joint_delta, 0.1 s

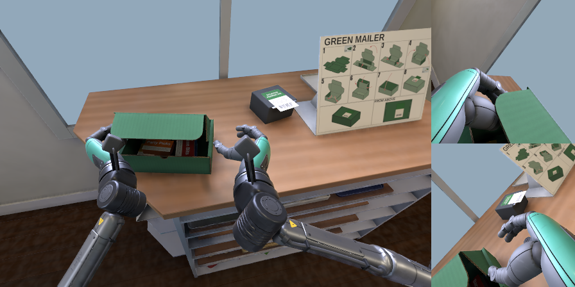R joints 30 35 -65 136 -32 -89 147, 439 -34 150, 76 55 -34, 58 -81 0, 50, tips 15 14 124, 24 79 125, 6 79 125, -10 40 66, -21 39 60. L joints -7 17 -18 128 -56 -63 139, 494 244 124, 96 -11 -24, -14 -99 -9, 0, tips 15 -40 124, 24 -54 125, 6 -52 125, -10 -43 56, -22 -42 51. Torso joints 288. Base. Head 0 42. Camera 116 -1 473, 69 0 -73, 0 -100 0

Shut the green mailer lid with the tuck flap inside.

R582474553490639470369499t500500500i500500500m500500500r500500500l500500500 L503500500494508499494500t501486495i499505498m500507496r500500499l501501501 B500500500
